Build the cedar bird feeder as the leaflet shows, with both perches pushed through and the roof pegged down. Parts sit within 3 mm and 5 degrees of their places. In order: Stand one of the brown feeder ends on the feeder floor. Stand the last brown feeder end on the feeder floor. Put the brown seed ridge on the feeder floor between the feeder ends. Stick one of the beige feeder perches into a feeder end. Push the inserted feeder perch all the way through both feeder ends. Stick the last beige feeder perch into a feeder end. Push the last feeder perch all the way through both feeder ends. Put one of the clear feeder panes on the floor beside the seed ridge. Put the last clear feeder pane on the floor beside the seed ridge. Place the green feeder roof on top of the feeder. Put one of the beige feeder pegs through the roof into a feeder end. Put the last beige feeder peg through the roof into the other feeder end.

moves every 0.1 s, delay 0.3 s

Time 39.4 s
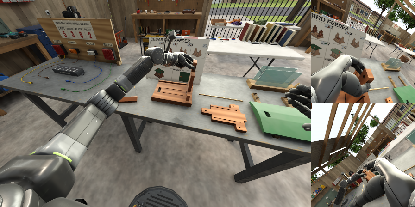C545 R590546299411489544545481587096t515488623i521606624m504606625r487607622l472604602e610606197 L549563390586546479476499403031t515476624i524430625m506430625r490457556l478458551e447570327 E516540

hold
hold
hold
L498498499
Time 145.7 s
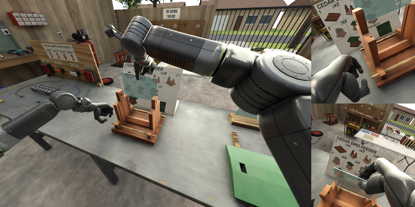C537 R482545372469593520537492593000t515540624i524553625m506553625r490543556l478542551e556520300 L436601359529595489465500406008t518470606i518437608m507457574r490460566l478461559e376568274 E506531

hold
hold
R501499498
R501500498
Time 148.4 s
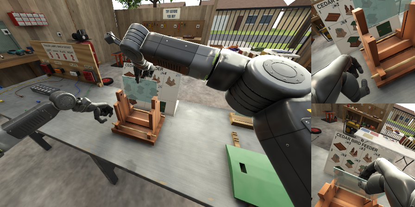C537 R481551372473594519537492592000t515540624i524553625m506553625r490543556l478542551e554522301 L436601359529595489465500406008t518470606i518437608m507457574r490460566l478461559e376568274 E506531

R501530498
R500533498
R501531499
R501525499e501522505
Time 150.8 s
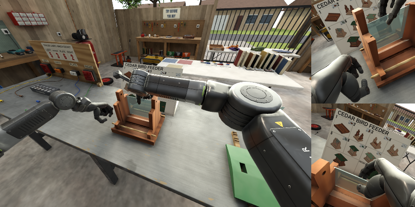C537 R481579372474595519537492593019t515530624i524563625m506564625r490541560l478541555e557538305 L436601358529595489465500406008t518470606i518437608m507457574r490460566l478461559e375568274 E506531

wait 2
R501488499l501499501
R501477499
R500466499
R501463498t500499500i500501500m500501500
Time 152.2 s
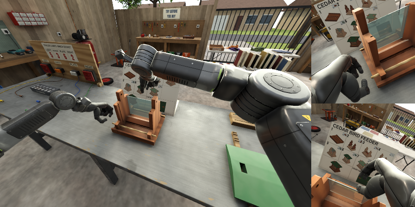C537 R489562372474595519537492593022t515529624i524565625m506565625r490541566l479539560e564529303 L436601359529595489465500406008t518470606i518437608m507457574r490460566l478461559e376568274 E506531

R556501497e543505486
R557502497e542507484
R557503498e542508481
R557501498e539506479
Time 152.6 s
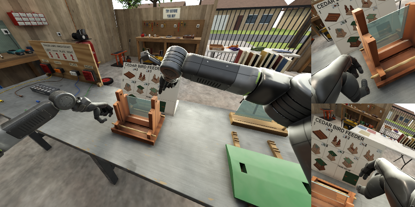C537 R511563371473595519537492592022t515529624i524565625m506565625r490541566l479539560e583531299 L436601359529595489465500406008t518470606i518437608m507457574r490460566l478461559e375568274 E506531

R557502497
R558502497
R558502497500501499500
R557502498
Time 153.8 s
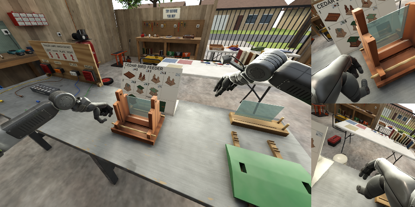C537 R581566370475595518539493592022t515529624i524565625m506565625r490541566l479539560e623540271 L435601359529595489465500406008t518470606i518437608m507457574r490460566l478461559e375568274 E506531

R557501497
R556503498500501500500
R556504498
R555505498
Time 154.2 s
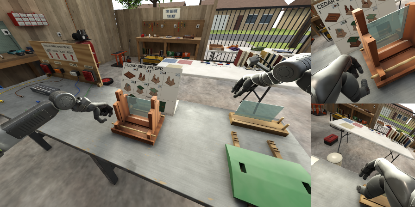C537 R604567369475595518539493592022t515529624i524565625m506565625r490541566l479539560e628543264 L435601359529595489465500406008t518470606i518437608m507457574r490460566l478461559e375568274 E506531

R551507498500501499500e500502499
R545510498e499502501
R536515498e499505501
R526519498e500507502
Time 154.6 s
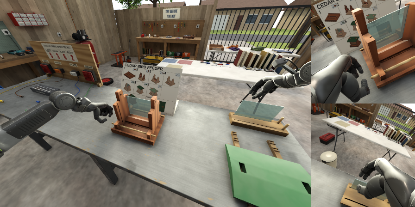C537 R627570369475595518540493592022t515529624i524565625m506565625r490541566l479539560e630545261 L435601359529595489465500406008t518470606i518437608m507457574r490460566l478461559e375568274 E506531

R514512499
R505504499
hold
hold
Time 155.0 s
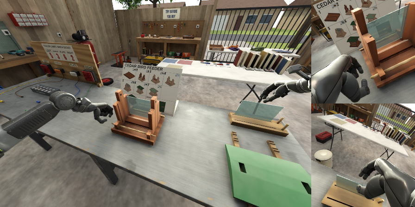C537 R641575368475595518540493591022t515529624i524565625m506565625r490541566l479539560e630547262 L435601359529595489465500406008t518470606i518437608m507457574r490460566l478461559e375568274 E506531

hold
hold
R498499500
hold
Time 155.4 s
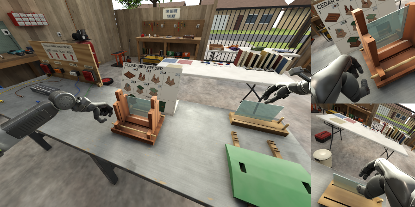C537 R644577368475595518540493591022t515529624i524565625m506565625r490541566l479539560e630547262 L435601359529595489465500406008t518470606i518437608m507457574r490460566l478461559e375568274 E506531

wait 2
R499498499 E497500
E481500
E451500
E419500
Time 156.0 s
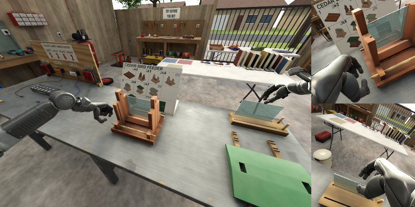C537 R643577368475595518540493591022t515529624i524565625m506565625r490541566l479539560e630547262 L435601359529595489465500406008t518470606i518437608m507457574r490460566l478461559e375568274 E506531

E396500
E393500
E410500
E443500
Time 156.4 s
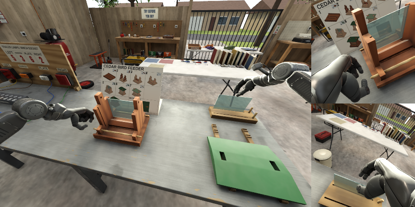C537 R621577388473595514526493596022t515529624i524565625m506565625r490541566l479539560e624547281 L417601347530595494479500402008t518470606i518437608m507457574r490460566l478461559e370568254 E497531

hold
hold
hold
hold
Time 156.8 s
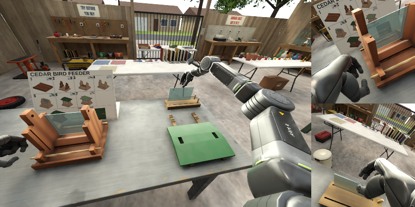C536 R549577423470595502486493599022t515529624i524565625m506565625r490541566l479539560e594547325 L378601304530595506520500402008t518470606i518437608m507457574r490460566l478461559e371568200 E474531

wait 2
R501508499
R502516499
R502520499
R501517500
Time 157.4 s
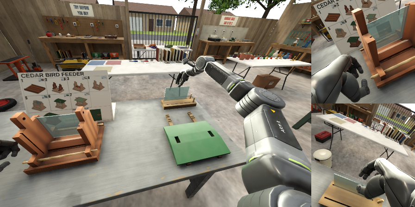C536 R545577424470595502484493598022t515529624i524565625m506565625r490541566l479539560e592547327 L376601301530595507522500402008t518470606i518437608m507457574r490460566l478461559e372568197 E472531

R500510499
hold
R500498499
Rt500503500i500498500m500497500
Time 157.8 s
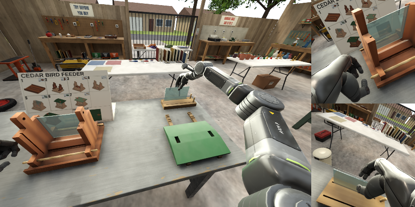C536 R545585424470595501484493598022t515529624i524565625m506565625r490541566l479539560e593550327 L376601301530595507522500402008t518470606i518437608m507457574r490460566l478461559e372568197 E472531

Rt500505500i500496500m500495500
Rt500505500i500496500m500495500
Rt500505500i500495500m500495500
Rt500504500i500495500m500495500
Rt500504500i500495500m500495500
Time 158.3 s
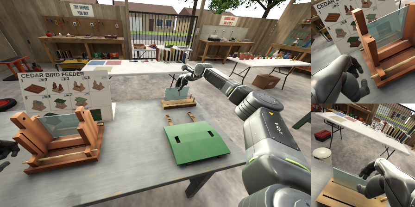C536 R545585424470595502484493598019t515530624i524564625m506564625r490541566l479539560e593551327 L376601301530595507522500402008t518470606i518437608m507457574r490460566l478461559e372568197 E472531

Rt500504500i500495500m500495500
Rt500504500i500495500m500495500
Rt500504500i500495500m500495500
Rt500501499i500499500m500499499
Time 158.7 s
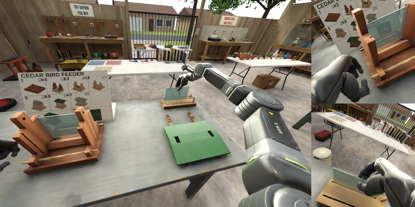C536 R545585424470595502484493598007t515536624i524558625m506557626r490541566l479539560e593551327 L376601301530595507522500402008t518470606i518437608m507457574r490460566l478461559e372568197 E472531

Rt501508497i499498498m500496497r500500499l500500499
Rt502515494i498495497m499493496r500500497l501500497
Rt502519493i498493497m499491496
Rm499491495r500500497
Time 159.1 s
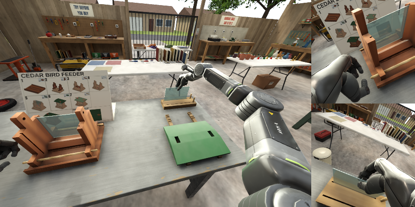C536 R545585424470595502484493598001t515538625i524553626m506553626r490541566l479539560e593551327 L376601301530595507522500402008t518470606i518437608m507457574r490460566l478461559e372568197 E472531

Rr500500497l501500497
Ri499493497
Rr500500497
Rr500501497l500500498
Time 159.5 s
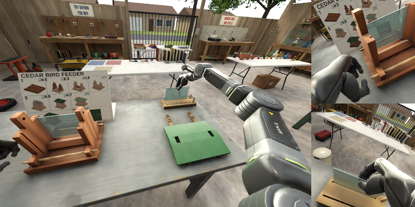C536 R545586424470595502484493598000t515540624i523553625m506554626r490540563l479539557e593551327 L376601301530595507522500402008t518470606i518437608m507457574r490460566l478461559e372568197 E472531

hold
hold
Rr500501498l500501499
hold
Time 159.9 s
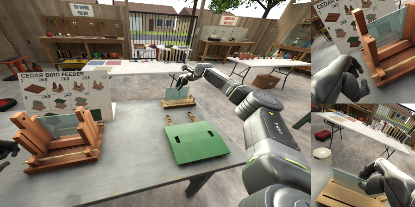C536 R545586424470595502484493598000t515540624i524553625m507553625r490541559l479539554e593551327 L376601301530595507522500402008t518470606i518437608m507457574r490460566l478461559e372568197 E472531

hold
Rr500501498l500501499
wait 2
R501489498
R501480498l500501499
R500475499
R500478499
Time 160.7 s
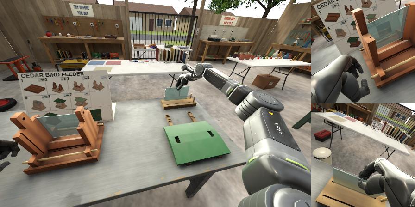C536 R545585424470595501484493598000t515540624i524553625m507553625r490542556l478541551e593551327 L376601301530595507522500402008t518470606i518437608m507457574r490460566l478461559e372568197 E472531

R500485499
R500493499
hold
hold
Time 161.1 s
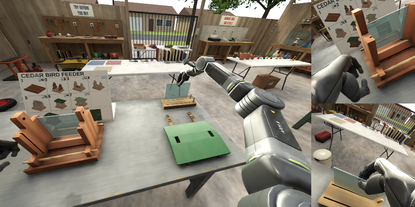C536 R546577424470595502484493598000t515540624i524553625m507553625r490543556l478542551e592548327 L376601301530595507522500402008t518470606i518437608m507457574r490460566l478461559e372568197 E472531

E502500
E518500
E548500
E583500
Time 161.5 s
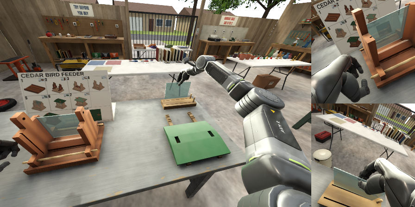C536 R545576424470595502484493598000t515540624i524553625m507553625r490543556l478542551e592548327 L376601301530595507522500402008t518470606i518437608m507457574r490460566l478461559e372568197 E472531

E609500
E619500
E608500
E579500
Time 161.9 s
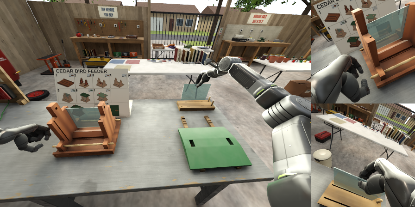C537 R574576415470595506498493600000t515540624i524553625m507553625r490543556l478542551e605547313 L388601319531595502507500400008t518470606i518437608m507457574r490460566l478461559e368568217 E481531

hold
hold
hold
hold
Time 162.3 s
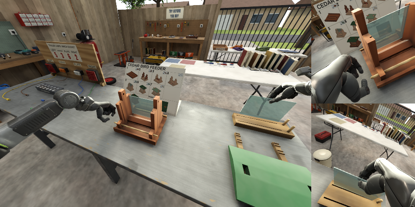C537 R651576361476595519545493589000t515540624i524553625m507553625r490543556l478542551e631547255 L442601362528595488460500408008t518470606i518437608m507457574r490460566l478461559e377568280 E509531

hold
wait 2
R486495490
R472491481499499501500
R461487473498498501500
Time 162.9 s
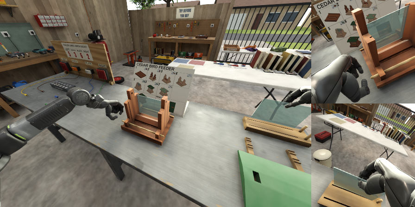C537 R656576354477595520549493587000t515540624i524553625m507553625r490543556l478542551e632547250 L447601364528595487456500410008t518470606i518437608m507457574r490460566l478461559e379568285 E511531

R457486470497497502500e508494472
R454486469497497502500
R453486469497497502500
R453485470497497502500
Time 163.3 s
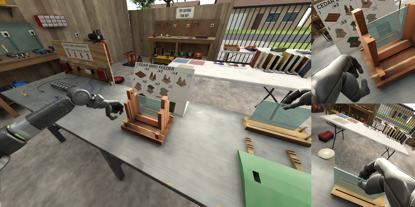C537 R645573347476595518547495588000t515540624i524553625m507553625r490543556l478542551e635547242 L447601364528595487456500410008t518470606i518437608m507457574r490460566l478461559e379568285 E511531

R454485469497497501500
R454486469497497501500
R454485469497497501500
R453485469496497501500
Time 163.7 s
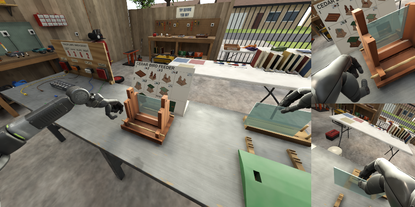C537 R628568335474595515544498590000t515540624i524553625m507553625r490543556l478542550e637545231 L447600364528595487456500410008t518470606i518437608m507457574r490460566l478461559e379567285 E511531

R453485469496498501500
R452486469497498500500
R452485470497498500500e499490502
R451485473497498500500
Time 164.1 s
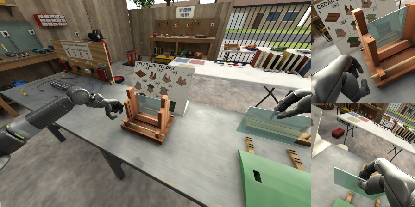C537 R607562322473596509541503591000t515540624i524553625m507553625r490543556l478542550e637545226 L447600364528595486456500410008t518470606i518437608m507457574r490460566l478461559e379567285 E511531

R449484478498498500500
R447485484498498499500
R446483490
R446484497499500499500e484471542
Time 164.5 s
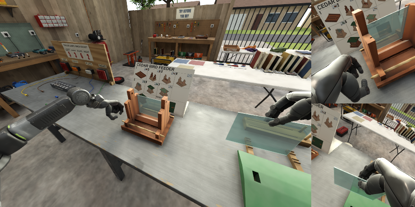C537 R588557311473596506539505592000t515540624i524553625m507553625r490543556l478542550e637542228 L447601364528595487456500410008t518470606i518437608m507457574r490460566l478461559e379568286 E511531

R446484504
R447484511501501499500
R449485517
R452485523502501500500
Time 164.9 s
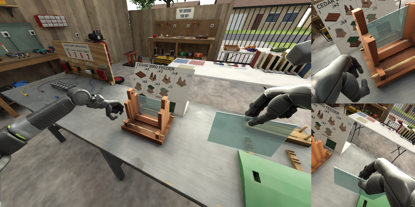C537 R566551307475597505539506592000t515540624i524553625m507553625r490543556l478542550e633534242 L447601364528595486456500410008t518470606i518437608m507457574r490460566l478461559e379568286 E511531

R454486526503501500500e464476538
R454486528503501501500
R455486529503501501500
R456486529503502501500
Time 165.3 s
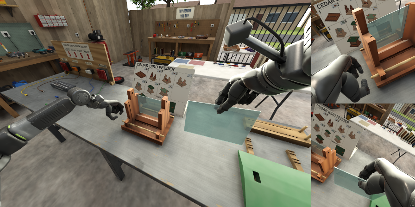C537 R545545316476597507540504592000t515540624i524553625m507553625r490543556l478542550e620522261 L447601364528595486456500410008t518470606i518437608m507457574r490460566l478461559e380568285 E511531

R456486529504502501500
R456486529504502502500e456486522
R456486528504501502500
R456486529504501502500
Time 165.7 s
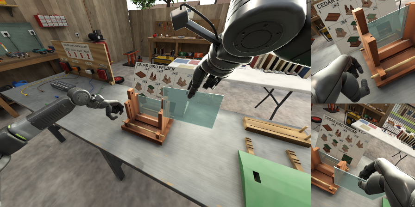C537 R526540328475596510542501591000t515540624i524553625m507553625r490543556l478542550e603514275 L447601364528595486456500410008t518470606i518437608m507457574r490460566l478461559e380568285 E511531

R456489529504502502500i498494498m499491495r499501500
R456492530504502502500
R457497528504501502500e454499511
R465503523504501502500
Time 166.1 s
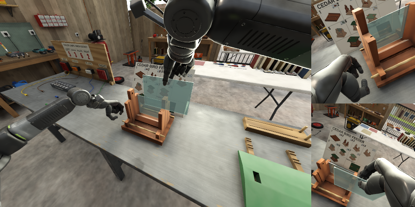C537 R508535341474595515543498590000t515540624i524553625m507553625r490543556l478542550e585509284 L448601364528595487456500410008t518470606i518437608m507457574r490460566l478461559e380568285 E511531

R473509518503501502500e471501504
R483518512e481500502
R489522507e488503503
R495515503
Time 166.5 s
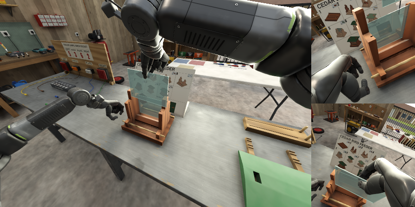C537 R492534351472594519545495589000t516541624i523554625m507553625r489543556l478542550e566509289 L448601364528595486456500410008t518470606i518437608m507457574r490460566l478461559e380568285 E511531

hold
hold
hold
hold
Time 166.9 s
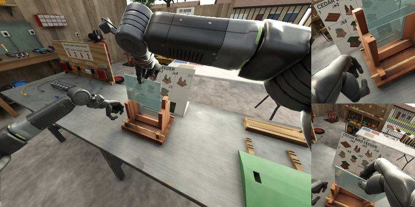C537 R486542355471594520546495589000t516541624i523554625m507553625r489543556l478542550e561510290 L448601364528595487456500410008t518470606i518437608m507457574r490460566l478461559e380568285 E511531

hold
R502499498
R503499498
Rt500516494i499492497m499491496
hold
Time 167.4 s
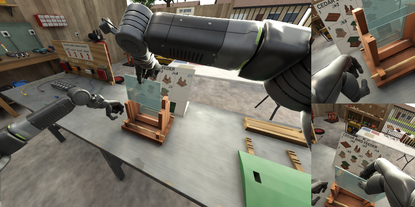C537 R486542355471594521546494589000t516541624i523554625m507553625r489543556l478542550e561510290 L448601364528595487456500410008t518470606i518437608m507457574r490460566l478461559e380568285 E511531

hold
R500502496503497501500
R500504494505494502500
R501503495
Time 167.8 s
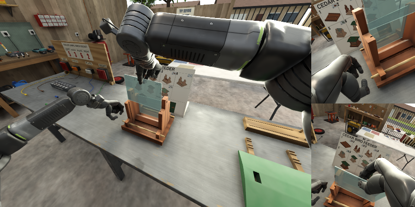C537 R487542355471594521546495589000t515540624i524554625m507553625r489543556l478542550e562510290 L448601364528595486456500410008t518470606i518437608m507457574r490460566l478461559e380568285 E511531

R501500497502498501500
hold
hold
R501497499
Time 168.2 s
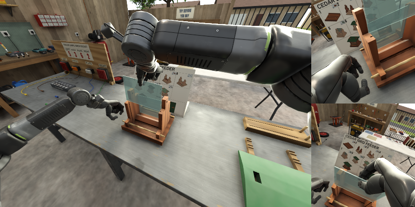C537 R487544354469592523541492591000t515540624i524554625m507553625r489543556l478542550e565511290 L448601364528595486456500410008t518470606i518437608m507457574r490460566l478461559e380568285 E511531

R501496499
R501497499500501499500
R500498499499502498500
R500499499
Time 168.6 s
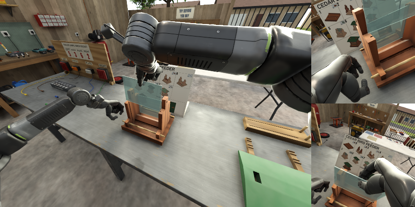C537 R486544354468592523541491591000t515540624i524554625m507553625r489543556l478542550e566511290 L448601364528595486456500410008t518470606i518437608m507457574r490460566l478461559e380568285 E511531

hold
hold
hold
R502500499
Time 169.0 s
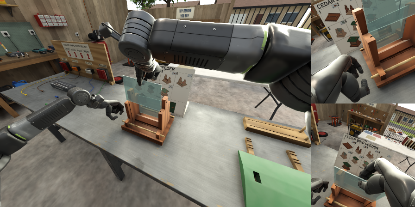C537 R486543354470593523542491590000t515540624i524554625m507553625r489543556l478542550e564511290 L448601364528595486456500410008t518470606i518437608m507457574r490460566l478461559e380568285 E511531

R502502500
R502502501
R503501501
R503500502
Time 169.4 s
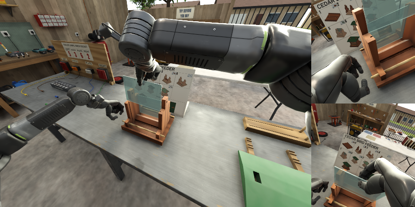C537 R486544354470593523542491590000t515540624i524554625m507553625r489543556l478542550e564511290 L448601364528595486456500410008t518470606i518437608m507457574r490460566l478461559e380568285 E511531

R503500502500499500500
R502499500
R501499498500500500500
R499499494500502500500
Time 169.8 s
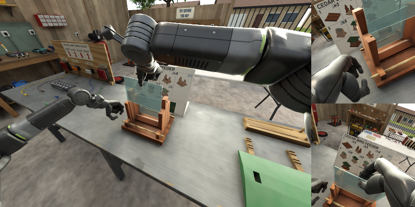C537 R487545355470593523542491590000t515540624i524554625m507553625r489543556l478542550e564512291 L448601364528595486456500410008t518470606i518437608m507457574r490460566l478461559e380568285 E511531

R498499493
R500500495
R502500499
hold
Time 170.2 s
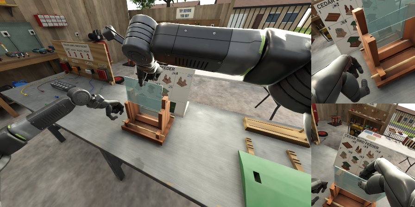C537 R487545355470593523542491590000t515540624i524554625m507553625r489543556l478542550e564512291 L448601364528595486456500410008t518470606i518437608m507457574r490460566l478461559e380568285 E511531

R502499500
hold
hold
R501499498500500499500
